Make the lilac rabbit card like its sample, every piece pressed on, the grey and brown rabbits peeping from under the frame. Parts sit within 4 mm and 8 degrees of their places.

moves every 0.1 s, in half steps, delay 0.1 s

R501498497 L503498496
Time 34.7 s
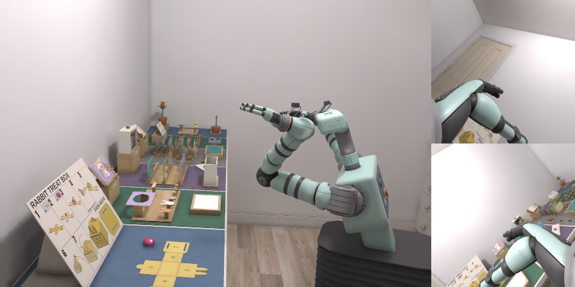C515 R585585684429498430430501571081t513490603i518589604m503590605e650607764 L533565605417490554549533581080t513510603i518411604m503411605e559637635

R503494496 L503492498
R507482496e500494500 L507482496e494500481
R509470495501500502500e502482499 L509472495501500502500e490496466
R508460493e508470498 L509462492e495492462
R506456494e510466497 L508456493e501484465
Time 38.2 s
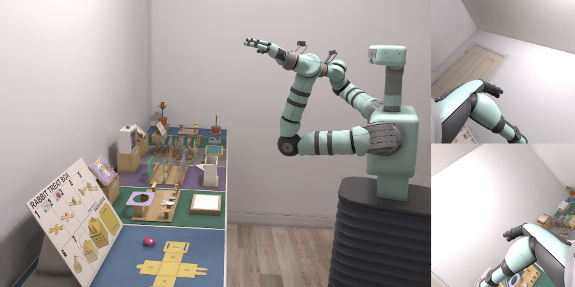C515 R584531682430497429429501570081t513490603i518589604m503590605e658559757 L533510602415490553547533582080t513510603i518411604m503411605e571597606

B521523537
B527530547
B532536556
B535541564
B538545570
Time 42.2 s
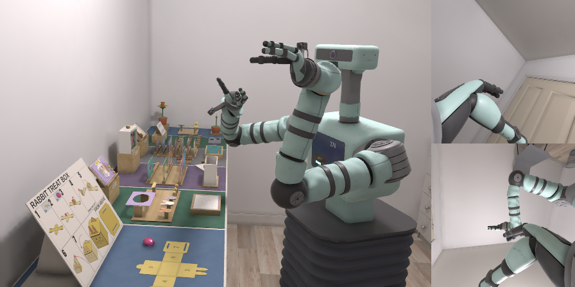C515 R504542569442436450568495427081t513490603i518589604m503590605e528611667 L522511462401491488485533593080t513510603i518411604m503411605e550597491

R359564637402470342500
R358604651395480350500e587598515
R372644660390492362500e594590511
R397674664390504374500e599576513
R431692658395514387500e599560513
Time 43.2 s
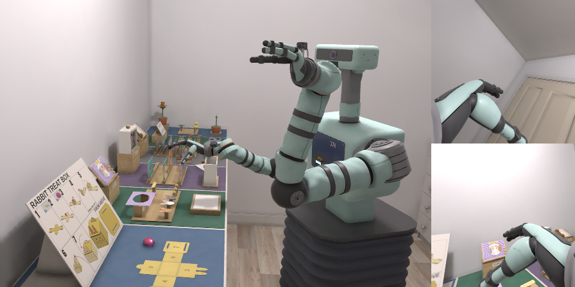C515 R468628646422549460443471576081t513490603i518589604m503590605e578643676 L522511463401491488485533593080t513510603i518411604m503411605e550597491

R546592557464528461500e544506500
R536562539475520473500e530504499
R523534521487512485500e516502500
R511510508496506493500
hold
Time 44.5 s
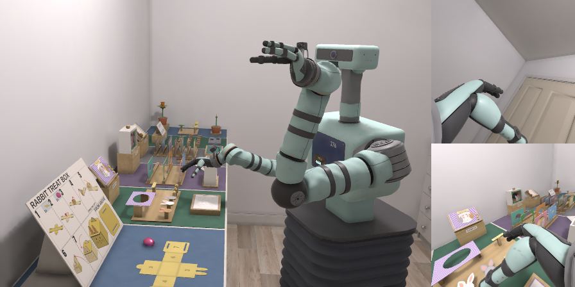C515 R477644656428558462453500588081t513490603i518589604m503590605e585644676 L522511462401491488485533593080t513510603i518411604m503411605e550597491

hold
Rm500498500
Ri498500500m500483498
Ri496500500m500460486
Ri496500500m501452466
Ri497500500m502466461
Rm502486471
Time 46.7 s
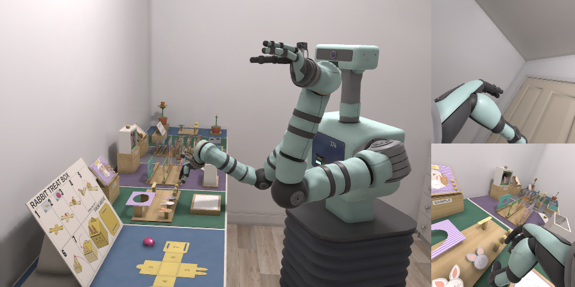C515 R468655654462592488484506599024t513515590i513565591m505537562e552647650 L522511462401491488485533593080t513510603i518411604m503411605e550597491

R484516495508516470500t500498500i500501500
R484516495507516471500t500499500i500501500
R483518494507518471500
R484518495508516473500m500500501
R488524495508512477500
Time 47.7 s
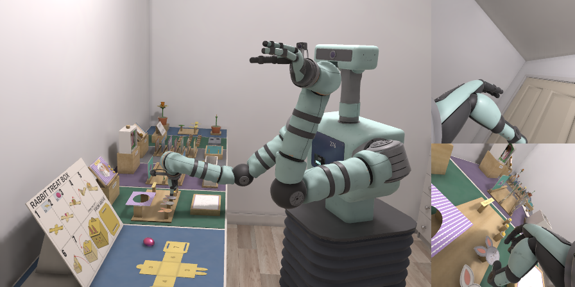C515 R462667653501600502508498600025t513514590i513565591m505537563e534637635 L522511462401491488485533593080t513510603i518411604m503411605e550597491

hold
R502502499
R499512498
R499518498
R502516499
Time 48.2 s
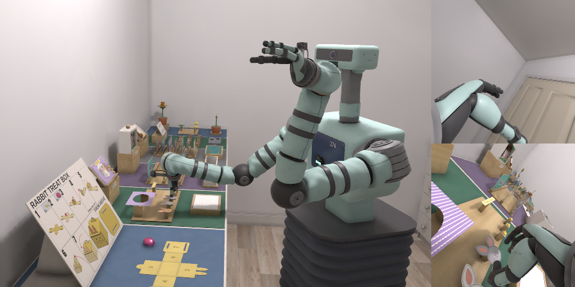C515 R461670653500600502508498600025t513514590i513565591m505537563e534637635 L522511462401491488485533593080t513510603i518411604m503411605e550597491

R503512501
R502506499
R502502499
hold
hold
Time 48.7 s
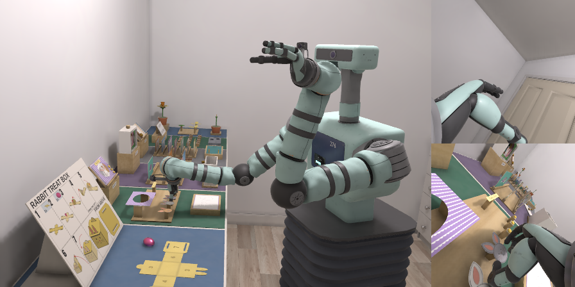C515 R461673653500600502508498600025t513514590i513565591m505537563e534637636 L522511462401491488485533593080t513510603i518411604m503411605e550597491

Ri500499500
Rt501504500i501495500
hold
Rt501504500i501495500
Ri500496500
Rt500498500i499500500
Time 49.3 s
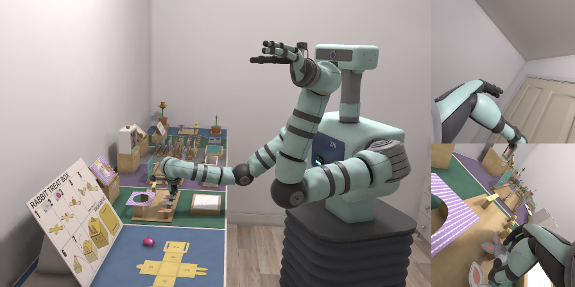C515 R461673653500600502508498600018t514517591i514559591m505537563e534637636 L522511462401491488485533593080t513510603i518411604m503411605e550597491

Rt500500499i500499499m500500498
Rt500502499i501496499m500500497
Rt500503499
Rm500500497
Rt500503500m500500497
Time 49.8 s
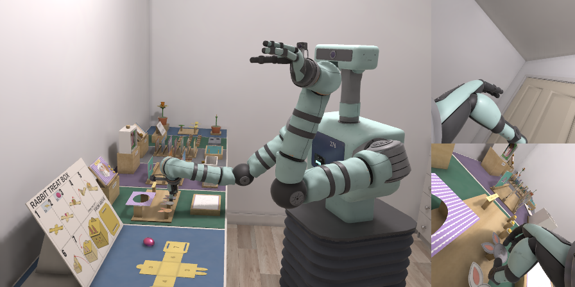C515 R461673653500600502508498600017t514518590i514558591m505537560e534637636 L522511462401491488485533593080t513510603i518411604m503411605e550597491

Ri500496499
Rt500502500m500500497
hold
hold
R503496501
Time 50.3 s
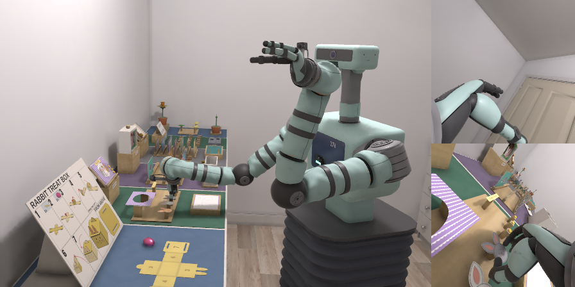C515 R461673653500600502508498600017t514519591i514559592m505537556e534637636 L522511462401491488485533593080t513510603i518411604m503411605e550597491

R503494501
hold
R503492498t500503499i501496499m500500499
Rt500503499
R502494499
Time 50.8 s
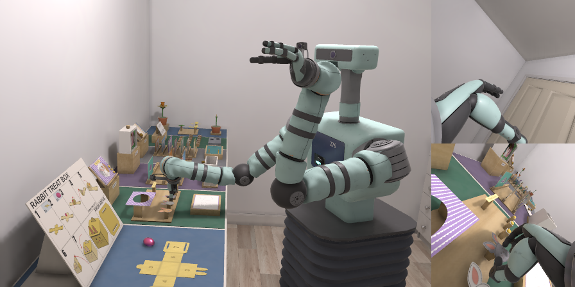C515 R461672653500600502508498600012t514521590i515554591m505537555e534637636 L522511462401491488485533593080t513510603i518411604m503411605e550597491

R502494499t500501500m500500501
R503494501i500499500
R503494501t500499500m500500502
R503494501i499500500m500500503
R502492499t500499500m500500503
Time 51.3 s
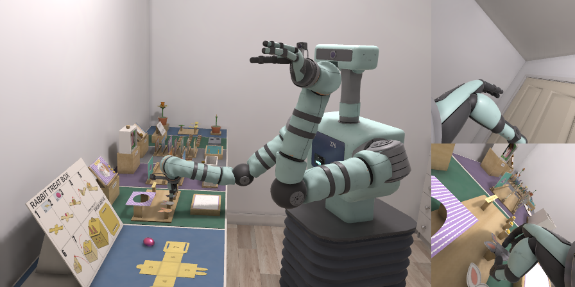C515 R461671653500600502508498600012t514521590i515554591m505537557e534637636 L522511462401491488485533593080t513510603i518411604m503411605e550597491

Ri500501500m500500503
R503494498
R503494498t500499500m500500502
R503490501
R503488501
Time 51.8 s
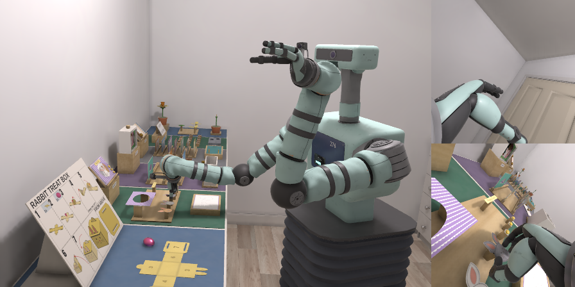C515 R461670653500600502508498600014t514520590i515555591m505537560e534637635 L522511462401491488485533593080t513510603i518411604m503411605e550597491

R502490499t500501500i500499500
Rt500502500i500498500m500500499
Rm500500498
hold
R506496499
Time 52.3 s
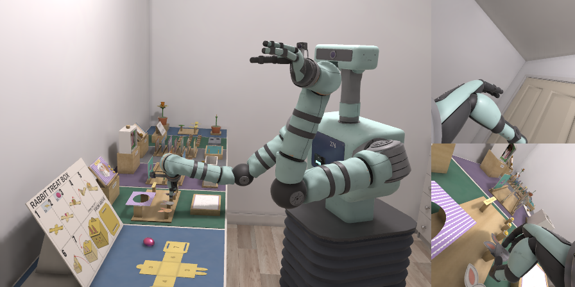C515 R461669653500600502508498600012t514521590i515554591m505537559e533637635 L522511462401491488485533593080t513510603i518411604m503411605e550597491

R527488494
R549482489500504500500m500500501e532532463
R574486484500514500500e546542435
R592494480500522500500e556542425
R603500479502526499500m500500501e561534424
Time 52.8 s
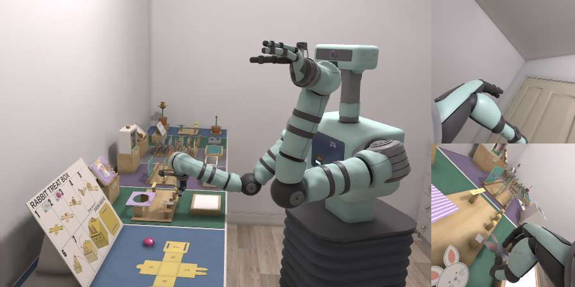C515 R476667649499600501517499599012t514521590i515554591m505537560e544646623 L522511462401491488485533593080t513510603i518411604m503411605e550597491

R603502479501528497500t500499500m500500501e559526434
R597506480501528497500e557522450
R584512482501526497500m500500501e551518460
R554522490501516497500
R521530497
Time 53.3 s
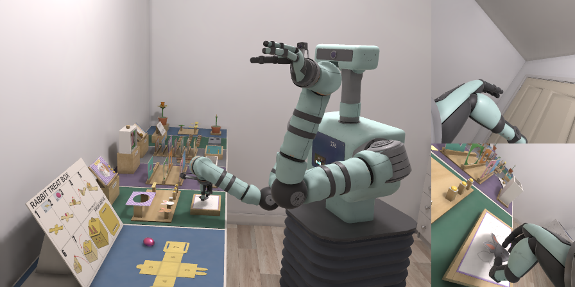C515 R499671644500600501538499593013t514520590i515554591m505537561e559652611 L523511462401490488485533593080t513510603i518411604m503411605e550597491

R506520499
R503504501500502500500
R503498501
hold
hold
R501502502
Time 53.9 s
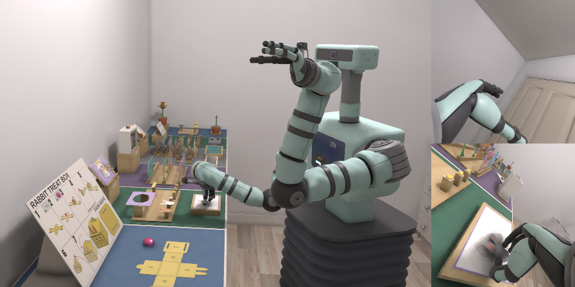C515 R500674644501600502539498592013t514520590i515554591m505537561e561653611 L522511462401491488485533593080t513510603i518411604m503411605e550597491

R501506502
R503506501
R503506501e501502511
R503504501e501502513
R503502501e499502510
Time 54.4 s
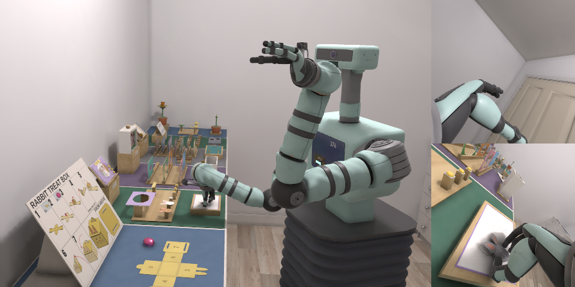C515 R500676644501600502539498592013t514520590i515554591m505537561e561654614 L522511462401491488485533593080t513510603i518411604m503411605e550597491

hold
hold
R500498500
hold
hold
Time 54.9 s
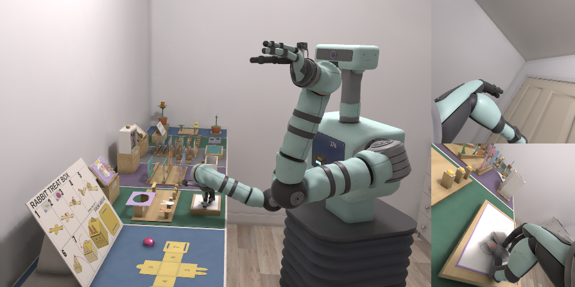C515 R499676644501600502539498592013t514520590i515554591m505537561e561654614 L522511462401491488485533593080t513510603i518411604m503411605e550597491

Ri500501500
Ri500500501
Rt500499500i500501500
Rt500498500i500501500
Rt500497500i500502500
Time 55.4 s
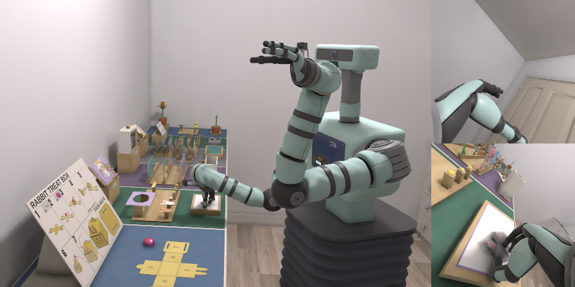C515 R499676644501600502539498592014t514519591i515555591m505537561e561654614 L522511462401491488485533593080t513510603i518411604m503411605e550597491

R503498501t500497500i500503500
Ri499503500
Rt499498500
Ri499502500
hold
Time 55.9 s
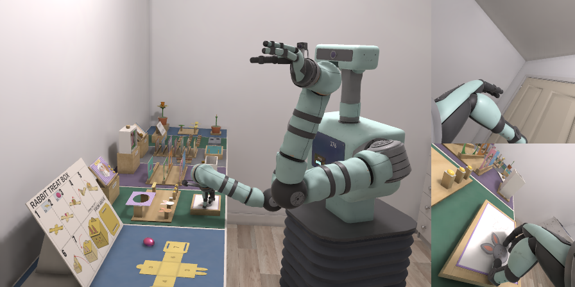C515 R499676644501600502539498592018t514516590i514557591m505537561e562654614 L522511462401491488485533593080t513510603i518411604m503411605e550597491

hold
hold
Ri500501500
R501500502
hold
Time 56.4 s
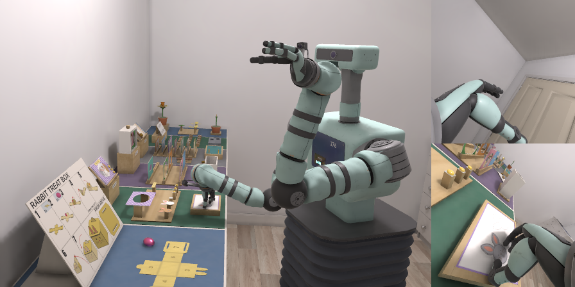C515 R499676644501600502539498592020t513516590i514559591m505537561e561654614 L522511462401491488485533593080t513510603i518411604m503411605e550597491

Ri500502500m500500501
Rt500502500i500499500
Rt500505499i500496499m500500498
R503498501500498500500t501506499i501494498
R502498503500494500500i501497499m500500497
R503498505500490500500t500503500i500496500m500500497
R503498505500492500500t500499501i500500501
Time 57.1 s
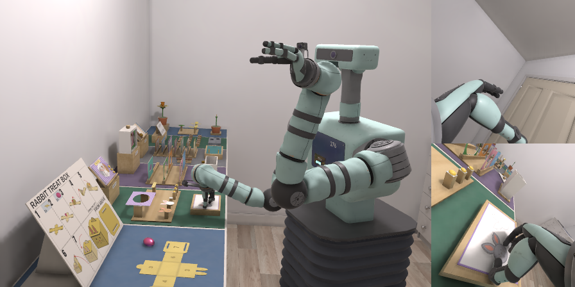C515 R499676644501600501536498593017t514518590i514557591m505537559e562655616 L522511462401491488485533593080t513510603i518411604m503411605e550597491

Rt500498500m500500499
Rt500501500i499505501m500500505
R504500503
Rm499496502
Ri500502500m499499505
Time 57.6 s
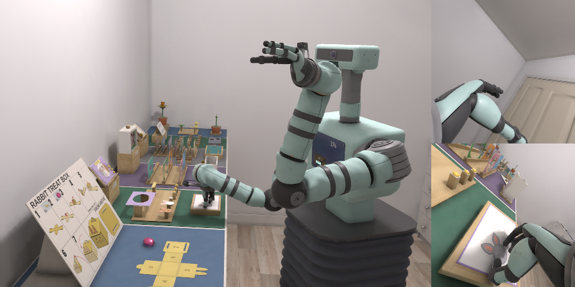C515 R499676644500600501533499594018t514517591i514559592m506536561e563655616 L523511462401490488485533593080t513510603i518411604m503411605e550597491

Rm499502508
Rm500503509
Rm500502507
Rm500501506
Rm500500505
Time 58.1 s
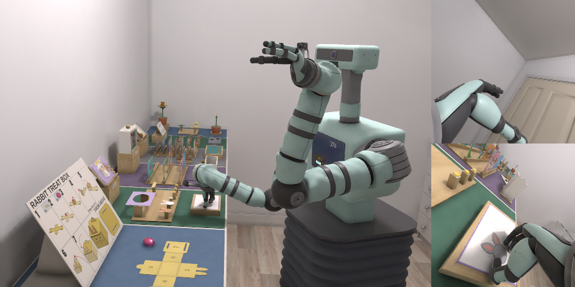C515 R499676644500600501533499594019t514517591i514561591m505537571e563655616 L523511462401491488485532593080t513510603i518411604m503411605e550597491

Rm500500505
Rm500500504
Rm500500504
Rm500500504
Rm500500504
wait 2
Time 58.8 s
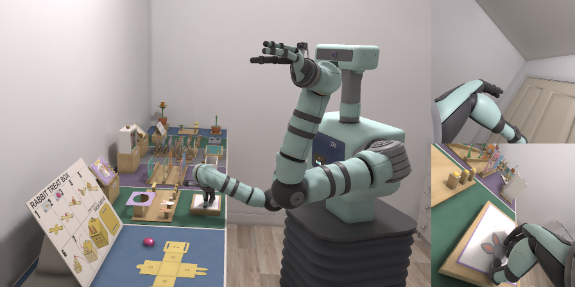C515 R499676644500600501533498594019t514517591i514561591m505536582e563655616 L522511462401491488485532593080t513510603i518411604m503411605e550597491

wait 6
R502502503
R502504503
hold
R502504503m500500504
hold
Rm500501504
Rm500501505
hold
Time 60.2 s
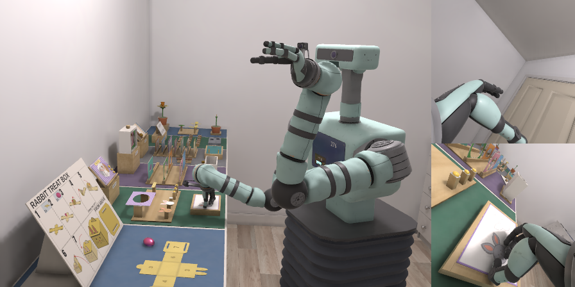C515 R499676644500600502533498594019t514517590i514561591m505537586e563655616 L523511462401490488485532593080t513510603i518411604m503411605e550597491

Rm499501504
hold
Rm499502505
hold
Rm499503505
Rm499505506
Rm499507507
Rm499509507
Rm500511508
Rm501512508
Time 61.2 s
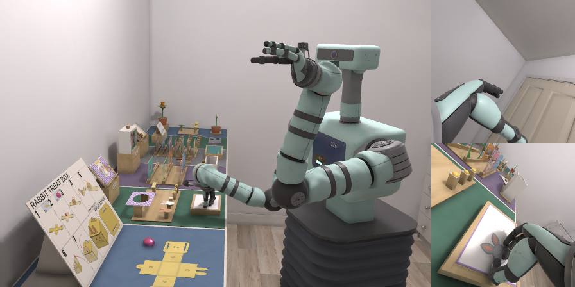C515 R500676645501600502534498594020t515517591i514561591m504537592e563655616 L523511462401490488485532593080t513510603i518411604m503411605e550597491

hold
hold
hold
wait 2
R502504503m500500502
R502502503t500501500m500500501
